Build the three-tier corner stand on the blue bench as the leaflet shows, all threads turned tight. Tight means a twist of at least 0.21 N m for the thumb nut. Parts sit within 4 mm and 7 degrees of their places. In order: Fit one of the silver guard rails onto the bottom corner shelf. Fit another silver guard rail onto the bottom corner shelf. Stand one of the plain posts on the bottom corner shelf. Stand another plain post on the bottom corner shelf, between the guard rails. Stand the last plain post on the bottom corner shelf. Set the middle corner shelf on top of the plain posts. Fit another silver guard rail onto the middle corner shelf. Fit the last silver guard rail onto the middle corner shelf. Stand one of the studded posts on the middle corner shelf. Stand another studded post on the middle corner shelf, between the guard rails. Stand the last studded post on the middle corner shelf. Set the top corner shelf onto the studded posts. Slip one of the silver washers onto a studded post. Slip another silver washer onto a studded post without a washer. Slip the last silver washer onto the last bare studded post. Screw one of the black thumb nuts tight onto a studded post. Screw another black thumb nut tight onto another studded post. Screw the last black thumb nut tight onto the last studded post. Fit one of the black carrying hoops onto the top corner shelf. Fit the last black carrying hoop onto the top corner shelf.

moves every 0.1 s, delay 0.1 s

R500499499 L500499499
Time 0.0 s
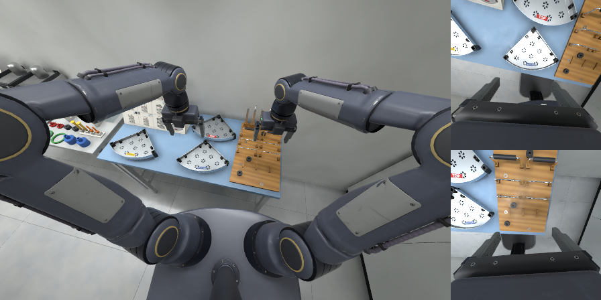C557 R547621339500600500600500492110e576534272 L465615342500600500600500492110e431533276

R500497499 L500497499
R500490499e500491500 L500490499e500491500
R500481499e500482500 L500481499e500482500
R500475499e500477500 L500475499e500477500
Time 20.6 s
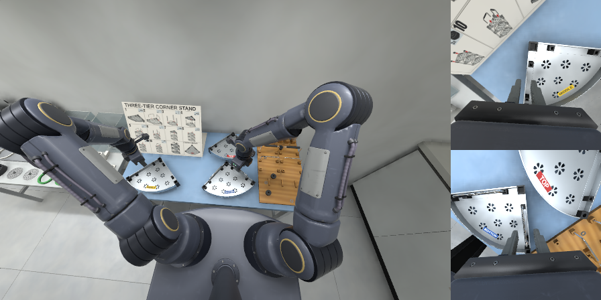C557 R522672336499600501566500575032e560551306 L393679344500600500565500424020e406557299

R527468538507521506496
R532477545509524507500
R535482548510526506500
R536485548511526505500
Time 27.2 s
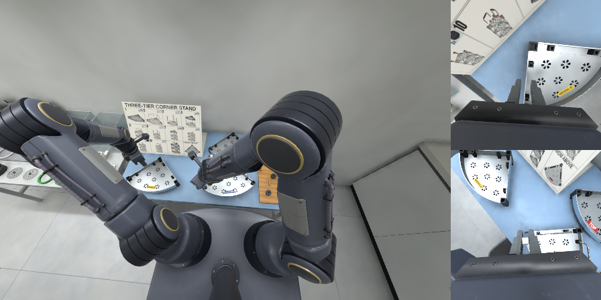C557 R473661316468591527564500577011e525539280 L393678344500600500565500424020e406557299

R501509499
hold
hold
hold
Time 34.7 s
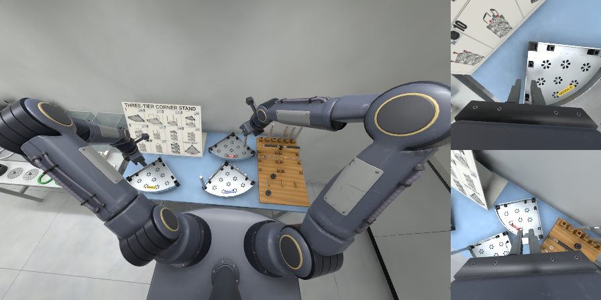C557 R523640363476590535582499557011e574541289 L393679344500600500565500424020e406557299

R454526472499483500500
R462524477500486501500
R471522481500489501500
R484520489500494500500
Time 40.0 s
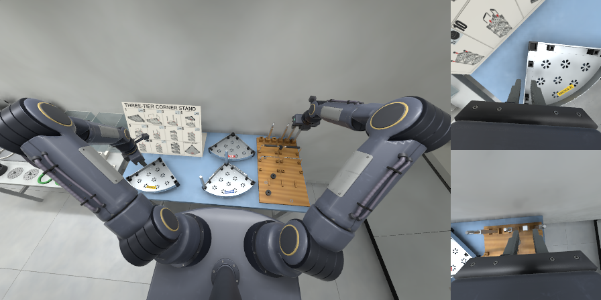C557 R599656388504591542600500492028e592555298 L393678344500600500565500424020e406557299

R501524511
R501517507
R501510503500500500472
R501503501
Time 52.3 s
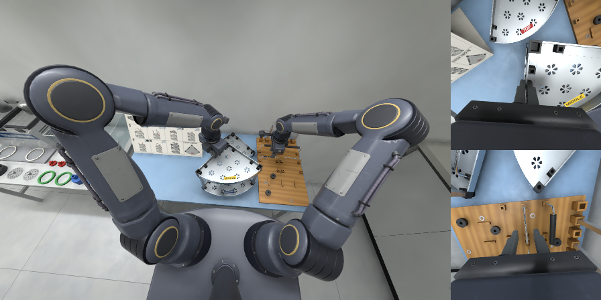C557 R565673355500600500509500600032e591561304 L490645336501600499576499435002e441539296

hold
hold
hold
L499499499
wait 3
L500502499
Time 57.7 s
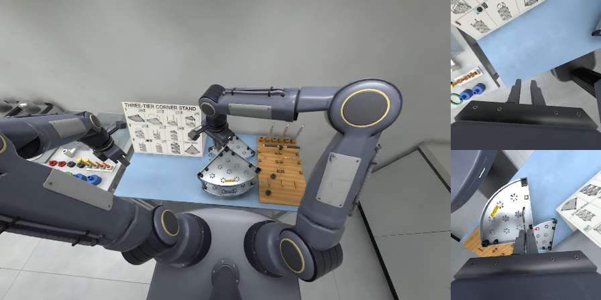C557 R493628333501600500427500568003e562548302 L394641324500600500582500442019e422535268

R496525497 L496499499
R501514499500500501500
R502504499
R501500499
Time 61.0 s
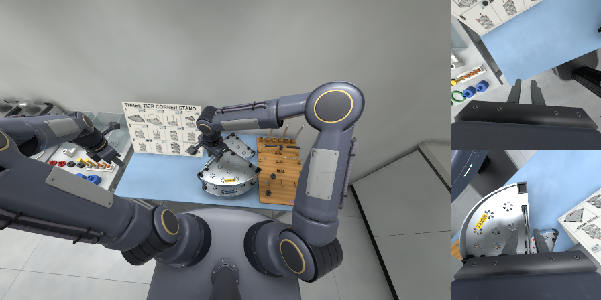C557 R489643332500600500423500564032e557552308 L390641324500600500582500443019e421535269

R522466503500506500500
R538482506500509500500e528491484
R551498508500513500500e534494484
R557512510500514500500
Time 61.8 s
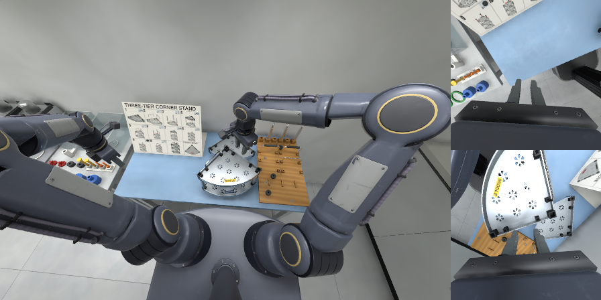C557 R522636338500600500445500584032e578546294 L390641324500600500582500443019e421535269

R556521510500514500500
R556522509500514500500
R557522509500514500500
R556522510500514499500
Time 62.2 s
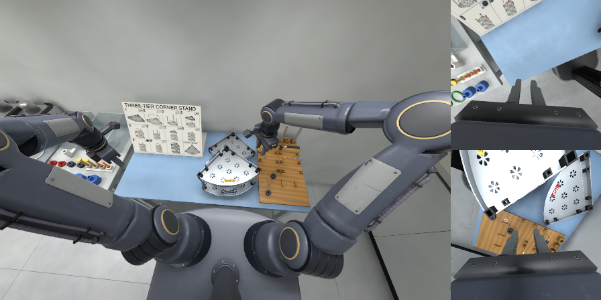C557 R545646343499600500463500593032e587547290 L390641324500600500582500443019e421535269

R557522510501515499500
R556522510501514500500
R556522509500514500500
R554522510500514500500
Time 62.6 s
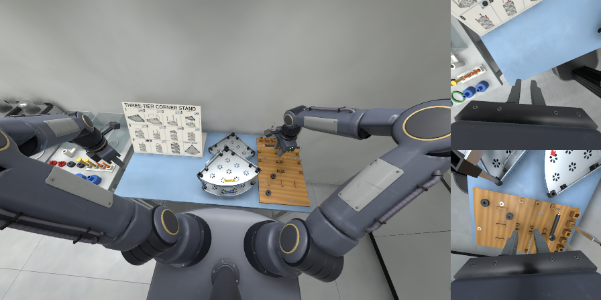C557 R569655347500600500483500599032e595550289 L390641324500600500582500443019e420535269

R553523510500514499500
R548523508500512499500
R538521506501510500500
R522520503501506500500
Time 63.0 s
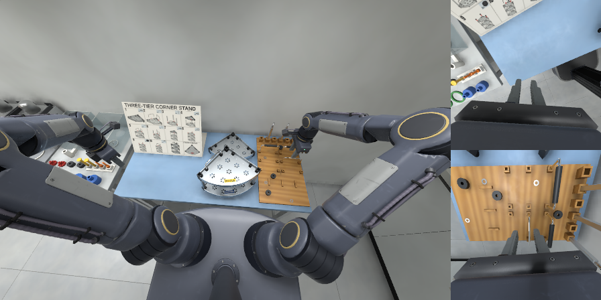C557 R591665351500600499503501600032e601557292 L390641324500600500582500443019e420535269

R509519501e507513507
R501511500e504508505
hold
hold
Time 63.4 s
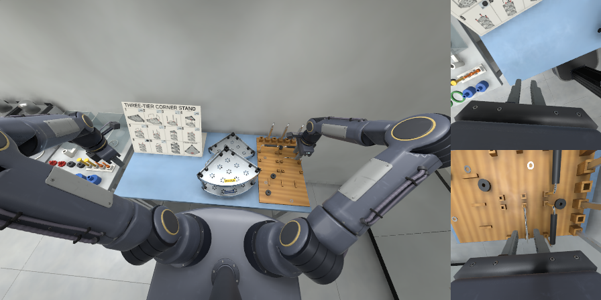C557 R597673352500600500508500600032e604562294 L390641324500600500582500443019e420535269

R500499499
hold
hold
R500511499
R500522499
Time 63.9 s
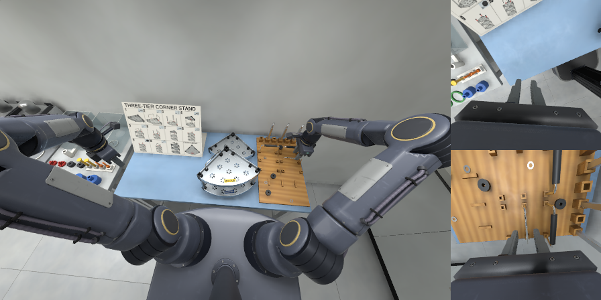C557 R597673352500600500508500600032e604562294 L390641324500600500582500443019e420535269

R500524500
R500519500
R500513500
R500508499500500500468
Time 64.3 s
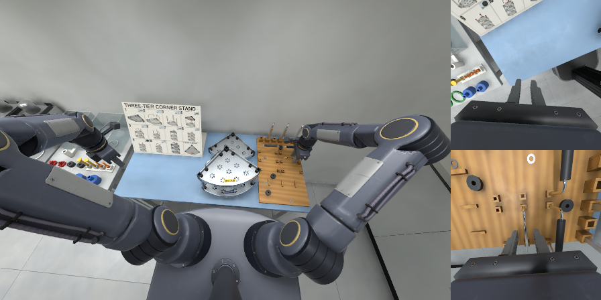C557 R596683352500600500508500600032e605567298 L390641324500600500582500443019e420535269

hold
hold
hold
hold
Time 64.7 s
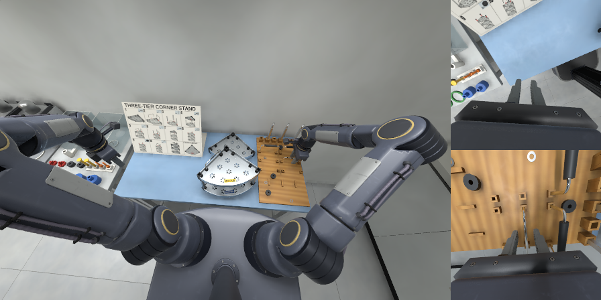C557 R596684352500600500508500600028e605569299 L390641324500600500582500443019e420535269

hold
hold
hold
R500497499
R500486499
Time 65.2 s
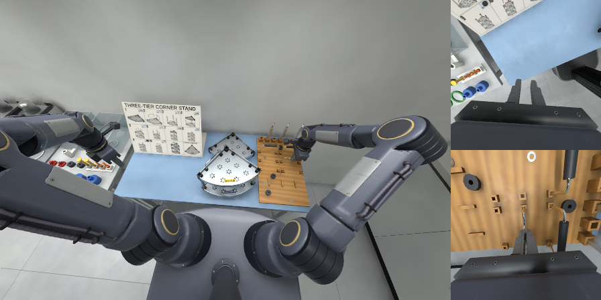C557 R596684352500600500508500600003e605569299 L390641324500600500582500443019e420535269

R499474499
R492470497500502500500
R481471495500504500500
R468470492500507500500
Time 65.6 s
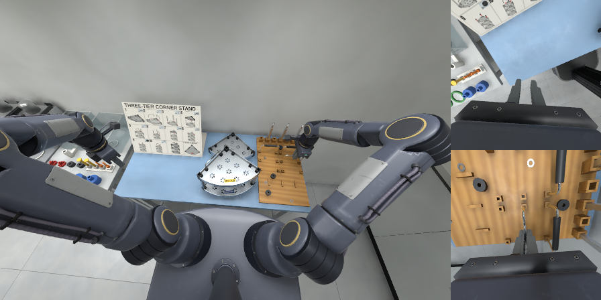C557 R595676352500600500509500600003e604563295 L390641324500600500582500443019e420535269

R457468489500510500500
R450466487500512500500
R450467487500512500500
R449468487499512500500
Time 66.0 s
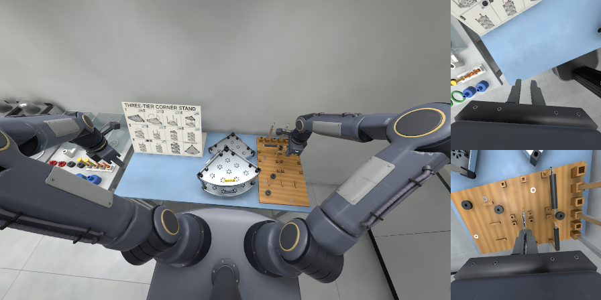C557 R579663348500600501522499597003e596553291 L390641324500600500582500443019e420535269

R450469487499511500500
R450469488500511501500
R451469488500512501500
R450469487500512501500
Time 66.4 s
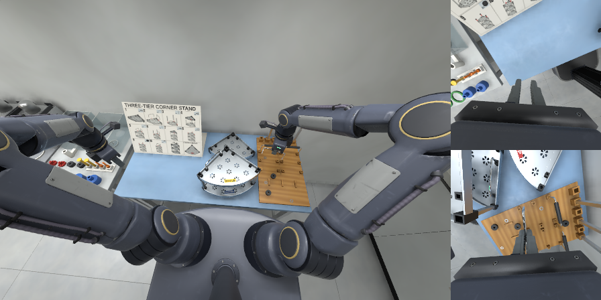C557 R557649343500600500539499592003e586544287 L390641324500600500582500443019e420535269

R450469487500512500500
R449470487500512500500
R450473487500512500500e483496501
R456484489500510501500e485499506
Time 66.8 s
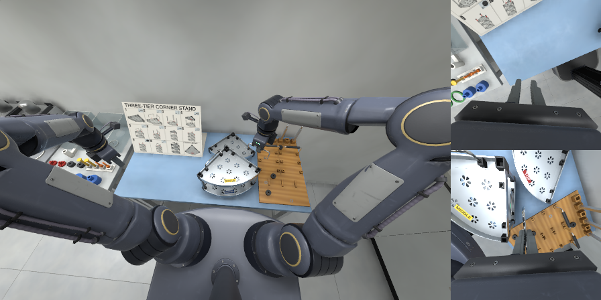C557 R536637339501600500554499584003e578539284 L390641324500600500582500443019e421535269

R466497491500508501500
R481511494
R492518497500502500500
R499514498
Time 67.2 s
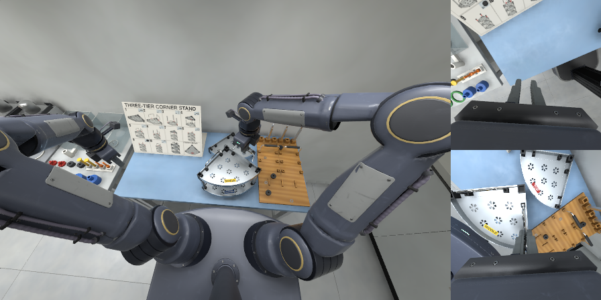C557 R522634335500600500564499577003e572539287 L390641324500600500582500443019e421535269

hold
hold
hold
hold
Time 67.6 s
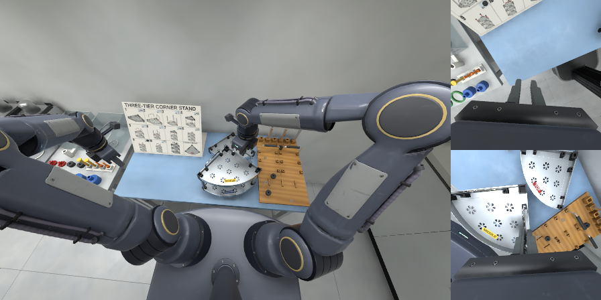C557 R521638335500600500564500577003e571540289 L390641324500600500582500443019e421535269

R501502500
R501506500
R501508499
R501509498
R501512498
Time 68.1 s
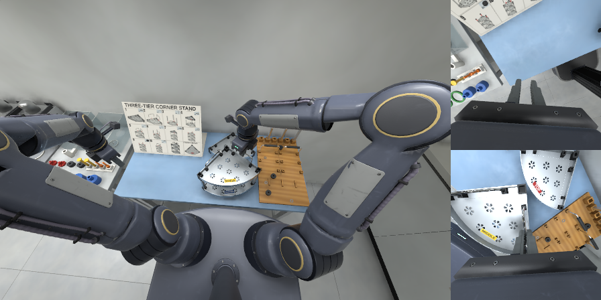C557 R521640335500600500564500577003e571541290 L390641324500600500582500443019e421535269

R500514499
R500509499
hold
R501500499
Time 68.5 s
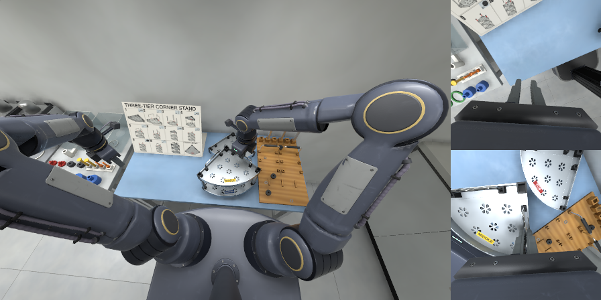C557 R521645335500600500564500577003e570542293 L390641324500600500582500443019e421535269

hold
R501500499500500501529
hold
R501500499500500500500
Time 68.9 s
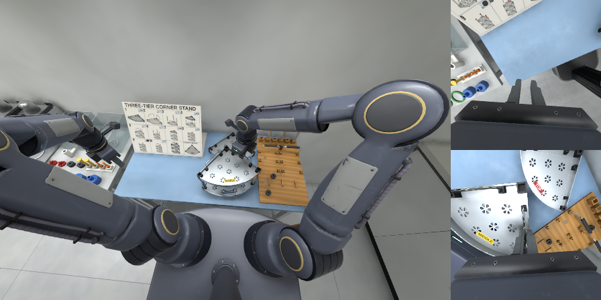C557 R521645335500600500564500577003e570542293 L390641324500600500582500443019e421535269

hold
hold
hold
R501496499
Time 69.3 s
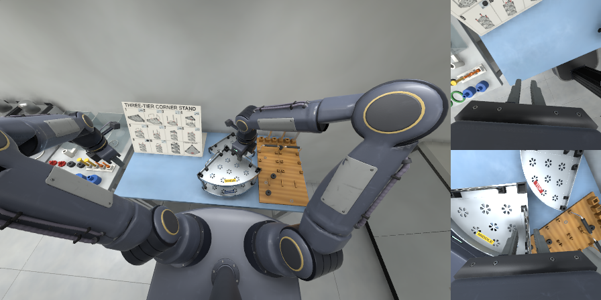C557 R521645335500600500564500577032e570542293 L390641324500600500582500443019e421535269

R501481499
R502466501500501501500
R509460508502505502500
R519465518503511503496
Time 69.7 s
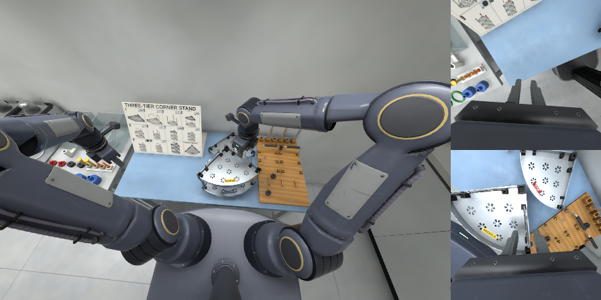C557 R522636336499600500565500576032e572540289 L390641324500600500582500443019e421535269

R530482530506518505500
R539498540508523507500
R543511544510525507500
R544517545511525506500
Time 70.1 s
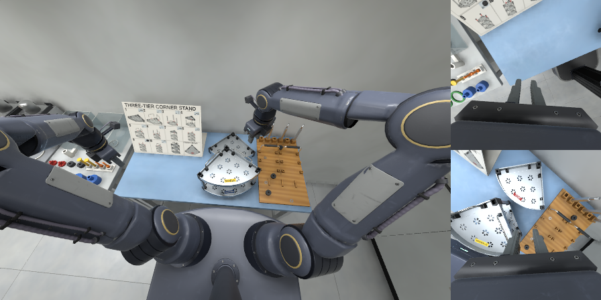C557 R535630349493599510583500555028e577539283 L390641324500600500582500443019e421535269

R544519545511525505500
R544519544511525504500
R544521544512525503500
R543523544512524501500
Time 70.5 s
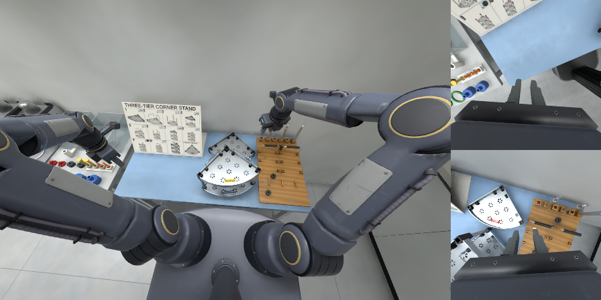C557 R553638369494596528598500522028e580542287 L390641324500600500582500443019e421535269

R537527541510521500500
R531531538509518500500
R519531528506511500500
R508525517
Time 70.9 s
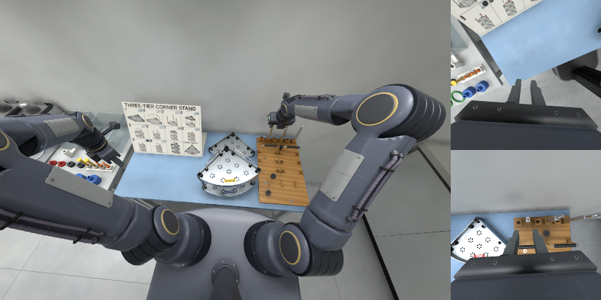C557 R568650385503591541600500493028e578548298 L390641324500600500582500443019e420535269

R502515507
hold
hold
hold
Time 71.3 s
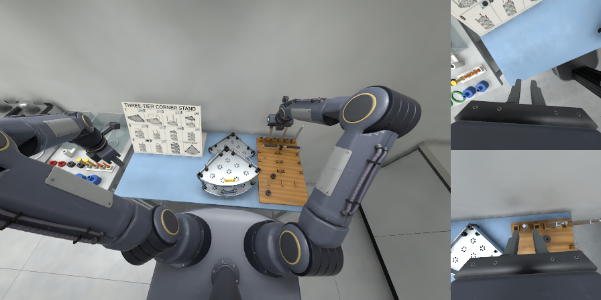C557 R569656388503591542600500492028e577553303 L390641324500600500582500443019e421535269

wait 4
R499500499
hold
R500499499
hold
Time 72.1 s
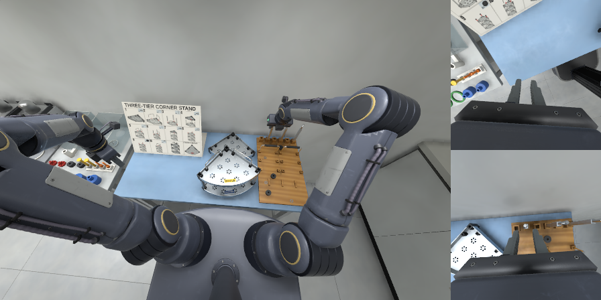C557 R569656388503591542600500492028e577553304 L390641324500600500582500443019e421535269

hold
R501512506
R502525512
R503530513
R502524510
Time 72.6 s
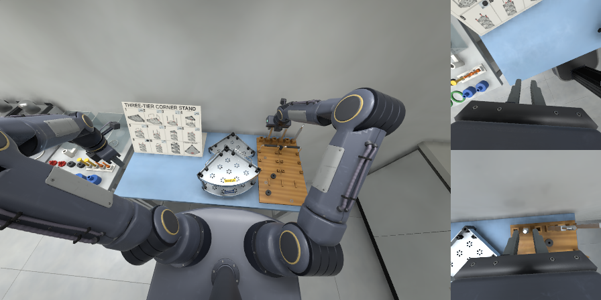C557 R569662392503591542600500492028e577556307 L390641324500600500582500443019e421535269

R501517506
R500509504501500500472
R500503502
R500501500
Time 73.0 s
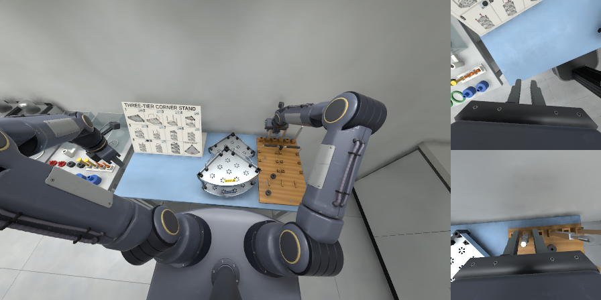C557 R569669395503591542600500492028e576562313 L390641324500600500582500443019e421535268

hold
hold
hold
R501496499
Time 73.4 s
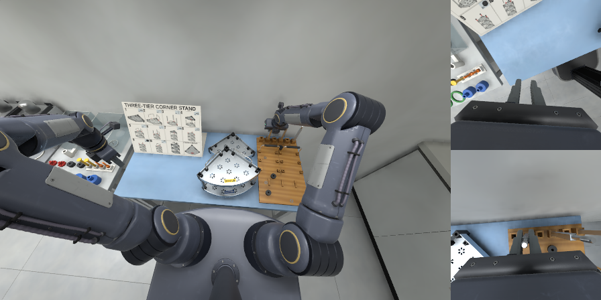C557 R569669395503591542600500492011e576563313 L390641324500600500582500443019e421535268

R501481499
R500463499
R499447499e508479478
R498439497
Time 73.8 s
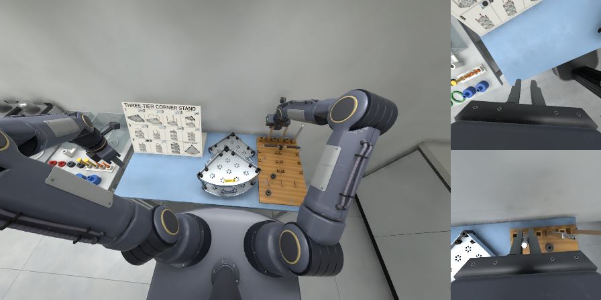C557 R569659394503591542600500492011e577559309 L390641324500600500582500443019e420535268

R492439492500498500500
R483442486500495500500
R471453476500491500500
R461464468500489500500
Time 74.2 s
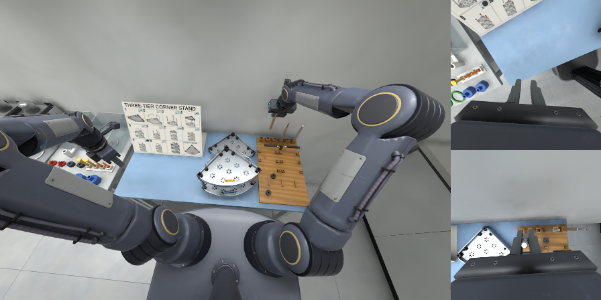C557 R564634390501590543600500497011e578548298 L390641324500600500582500443019e421535268

R455474463500488500500
R452479460499486500500
R452482459499486500500
R453482461500486500500
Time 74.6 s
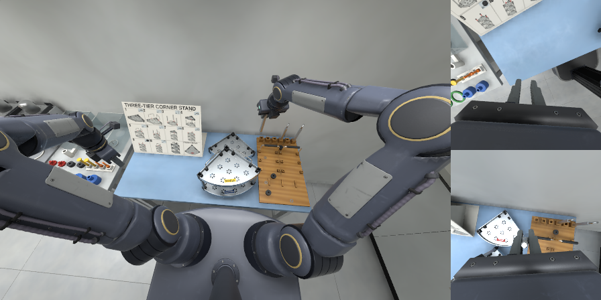C557 R545623375494591542599499516011e577540285 L390641324500600500582500443019e421535269

R452482461500486501500
R451482459499486501500
R453482460499487500500
R453481460500486500500
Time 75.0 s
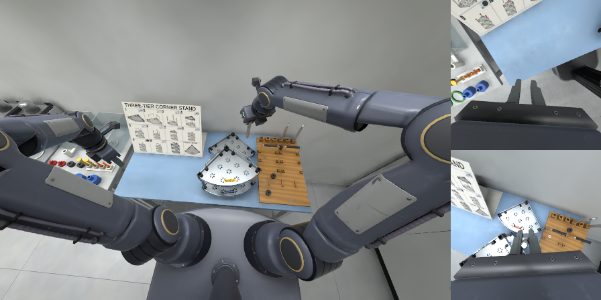C557 R524616359485591540594500535011e575535276 L390641324500600500582500443019e421535269

R453482460500486500500
R453482460500486500500
R452482460500486501500
R452481459500486501500
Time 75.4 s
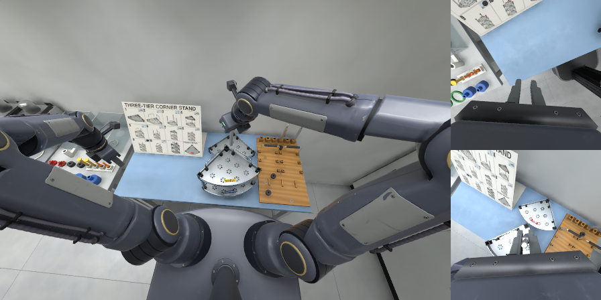C557 R504608342478591536585499553011e573533271 L390641324500600500582500443019e421535269

R452482459500486500500
R452486459499486500500
R454499460499487500500
R460515465500488501500
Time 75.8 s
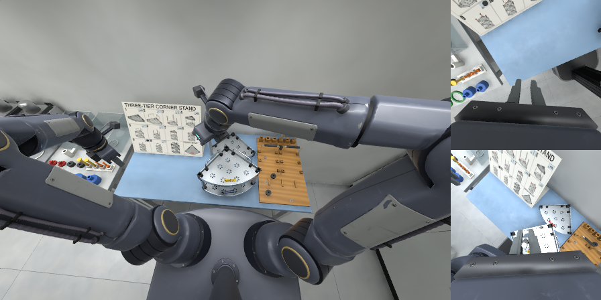C557 R484602326471591530572500569011e569532271 L390641324500600500582500443019e421535269

R473532475500492501500
R484543484500495501500
R494540492e486504516
R499530497500499500500
